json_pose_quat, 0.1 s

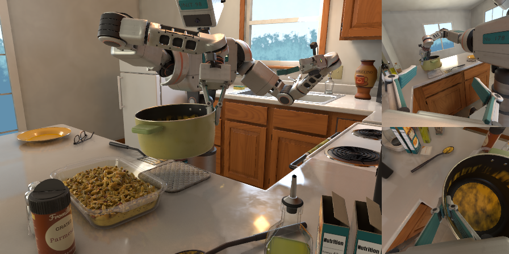R 504 -516 197, 35 -47 -81, -75 -66 6, 5. L 466 67 315, -39 -92 -7, -85 39 -36, 144. Camera 1047 -1229 412, -64 72 -26, 75 66 -1
{"right": {"position": [0.504, -0.516, 0.197], "rotation": [0.153, 0.870, -0.385, 0.268], "gripper": 0.005}, "left": {"position": [0.466, 0.067, 0.315], "rotation": [0.488, 0.285, -0.674, 0.476], "gripper": 0.144}}

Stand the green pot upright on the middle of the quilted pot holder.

{"right": {"position": [0.495, -0.507, 0.146], "rotation": [0.223, 0.876, -0.348, 0.250], "gripper": 0.000}, "left": {"position": [0.466, 0.068, 0.315]}}
